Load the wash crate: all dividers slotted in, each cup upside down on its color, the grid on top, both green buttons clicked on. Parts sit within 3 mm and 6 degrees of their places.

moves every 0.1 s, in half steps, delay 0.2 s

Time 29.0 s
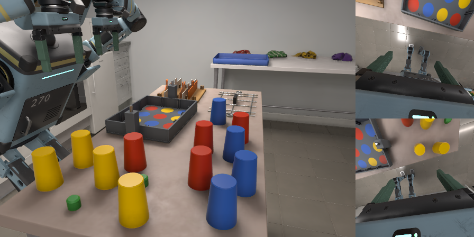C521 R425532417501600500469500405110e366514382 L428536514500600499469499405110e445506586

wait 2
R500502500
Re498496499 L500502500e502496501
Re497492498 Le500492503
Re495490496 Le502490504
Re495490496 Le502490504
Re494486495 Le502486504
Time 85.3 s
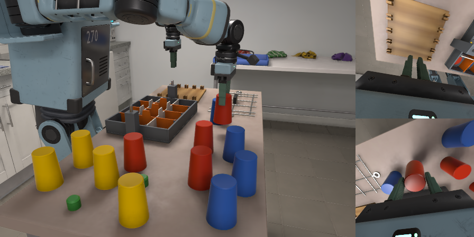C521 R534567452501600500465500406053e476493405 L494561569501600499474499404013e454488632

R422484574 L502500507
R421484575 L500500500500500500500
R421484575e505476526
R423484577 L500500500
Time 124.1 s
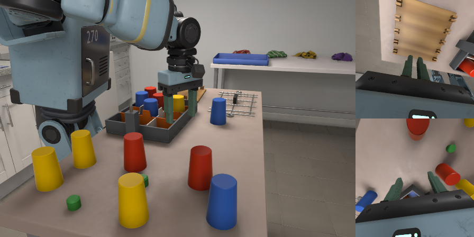C521 R502565405500600500423501436066e440490363 L495561573501600500474500403013e450489634

R536512414
R525516441
R515518468
R507512488
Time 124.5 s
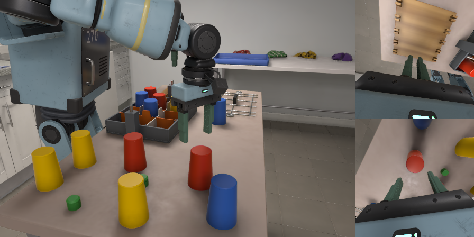C521 R511568384500600500423500436066e440492363 L495561573500600500474500403013e450489634

hold
hold
hold
R500508500
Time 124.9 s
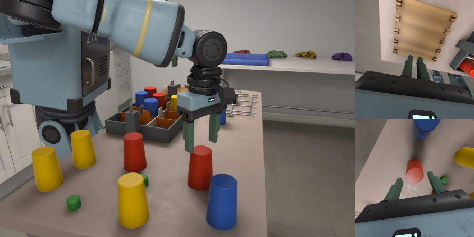C521 R513571380501600500423501436066e441493364 L495561573500600500474500403013e450489634

R500518500
R499530502
R499536502
R500534500500502500500
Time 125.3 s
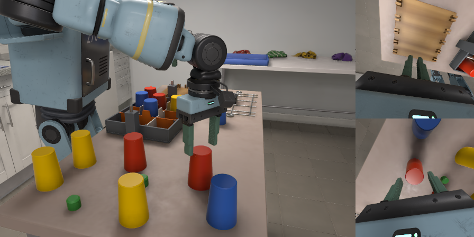C521 R513573380501600500423500436066e441494364 L495561573500600500474500403013e450489634

R500524500
R500512500
hold
hold
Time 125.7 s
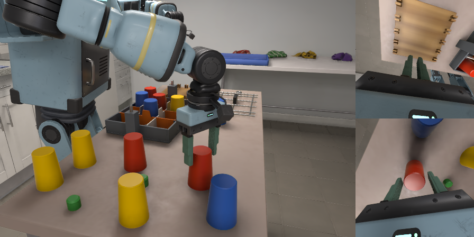C521 R513579380500600500423500437066e442497364 L495561573500600500474500403013e450489634

R500500500500500500483
hold
hold
hold
R499498502
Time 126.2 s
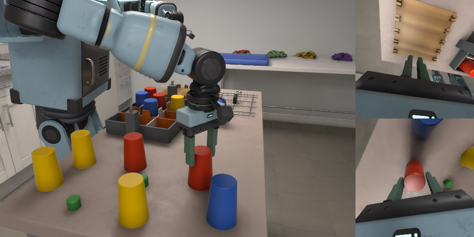C521 R513580380501600500423500437053e442497364 L495561573500600500474500403013e450489634

R499486504
R497474513
R491468541
R484472569
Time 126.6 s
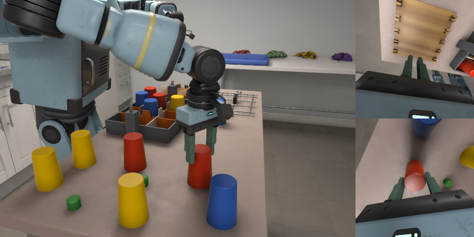C521 R512578381501600500423501437053e442496364 L495561573500600500474500403013e450489634

R480476588e506480505
R477478598e513480510
R477476601e519484512
R475478600e523486516
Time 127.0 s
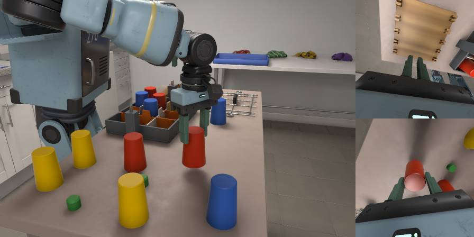C521 R509572396501600500423501437053e442493364 L495561573500600500474500403013e450489634

R475480600e530488521
R477474601e533484526
R475478600e537486531
R476478603e540486534
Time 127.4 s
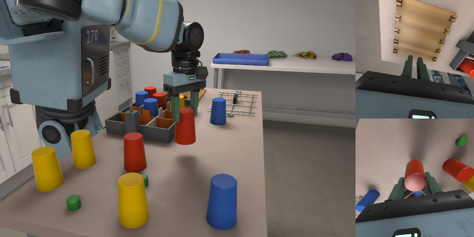C521 R503567418501600500423500437053e447490368 L495561573501600500474500403013e450489634

R477478601e544486542
R475478600e547486547
R477474601e548482552
R475480597e547486557
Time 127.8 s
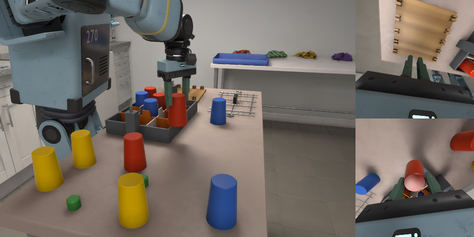C521 R498563440501600500423500437053e456487376 L495561573500600500474500403013e450489634

R480484591e543488556
R484492576
R489510547
R494518523
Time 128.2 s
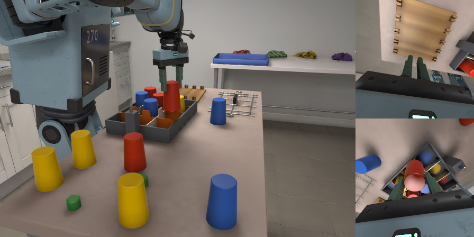C521 R493559460501600500423500437053e466484388 L495561573501600500474500403013e450489634

R498516506
R500506500501500498500
hold
hold
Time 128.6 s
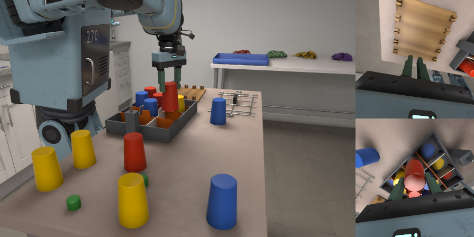C521 R492561464501600500423500437053e470485393 L495561573500600500474500403013e450489634

R500512500
R498526499
R498542499499498502500
R498552499
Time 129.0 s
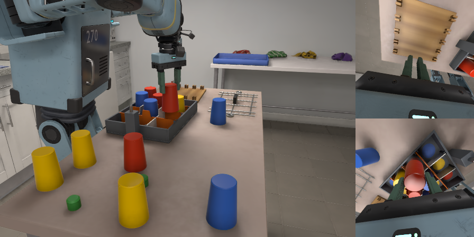C521 R492563464501600500423501437053e470486393 L495561573500600500474500403013e450489634

R500552500
R500548500
R499536502
R498526499
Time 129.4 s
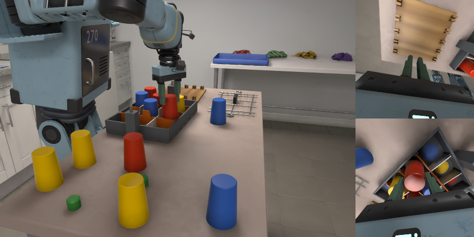C521 R492574464500600500423500436053e471492395 L495561573500600500474500403013e450489634

R500514500
R500506500500500500510
R500502500500500500508
hold
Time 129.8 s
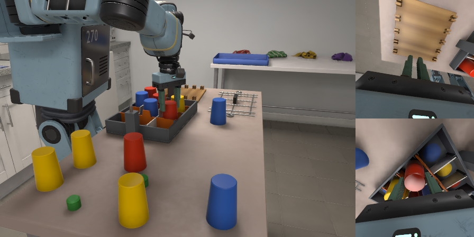C521 R491578464500600500423500436053e471495395 L495561573500600500474500403013e450489634

hold
R500496500e500490500
R500480500
R501464498
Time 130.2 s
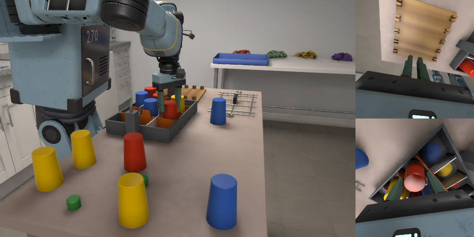C521 R491579464500600500423500436061e471495395 L495561573500600500474500403013e450489634

R499448492
R496442479502502501506
R492460448500506500500
R488486415500508500500
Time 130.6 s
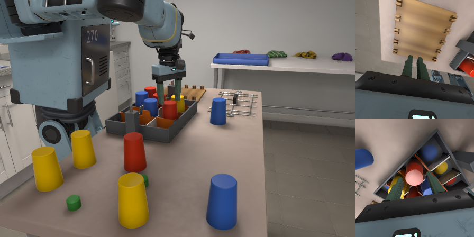C521 R491570463500600500423500436061e470491394 L495561573500600500474500403013e450489634

R485500392500510500500e433494417
R484502386500510500500e424496418
R484502386500510500500e416502422
R483502385499510502500e411506428
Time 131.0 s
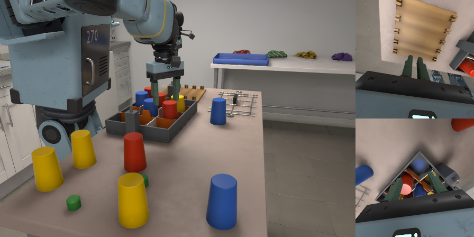C521 R489567444501600500419501441067e460488380 L495561573500600500474500403013e450489634

R483502385499510502500e408506436
R483502388500510500500e409510447
R483502388500510500500e409512454
R483502385498510499500e410512463
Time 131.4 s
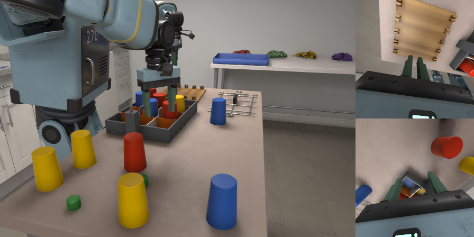C521 R486567420500600501415501447067e441489364 L495561573500600500474500403013e450489634

R484504386497510500500
R484502386499510502500
R484502386500510500500
R484502386500510500500
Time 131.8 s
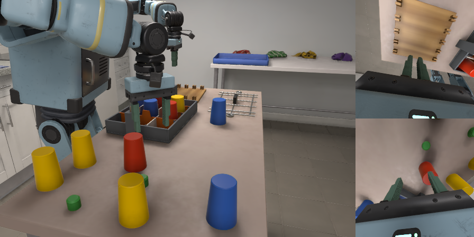C521 R482568395500600500411500454067e422491355 L495561573501600500474500403013e450489634

R484502386499510502500
R484502386497510500500
R485502392498510499500
R485504402500510500500
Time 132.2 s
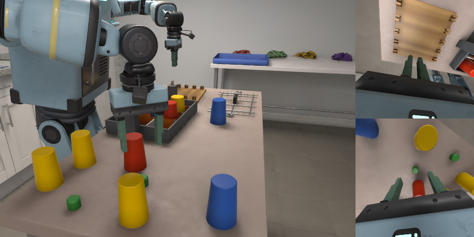C521 R479568371500600501408500460067e407495352 L495561573500600500474500403013e450489634

R490510429
R497514462498504499500
R499510484
hold
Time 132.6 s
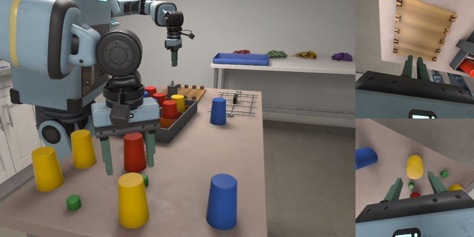C521 R476569353500600501406501466067e401496352 L495561573500600500474500403013e450489634

hold
hold
R500510500
R500522500
R500534500
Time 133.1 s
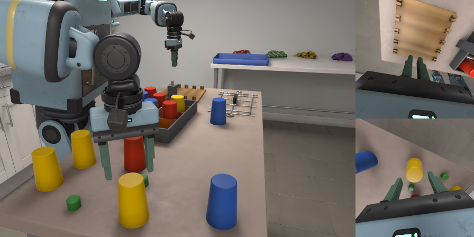C521 R476570351501600500406501466067e401497352 L495561573500600500474500403013e450489634

R502538501
R502534501
R500526500
R500514500
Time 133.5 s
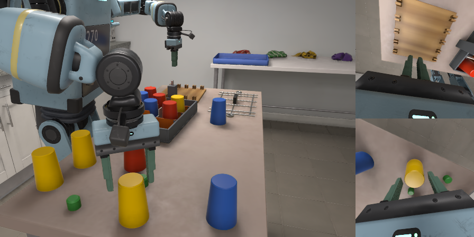C521 R477577352501600500406501466067e403497352 L495561573500600500474500403013e450489634

hold
hold
R500500500500500500483
hold
hold
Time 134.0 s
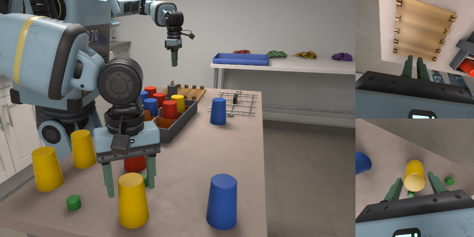C521 R477580352501600500406501466067e404497352 L495561573500600500474500403013e450489634

hold
R500498500
R499484502500500500496
R499464504
R499438517
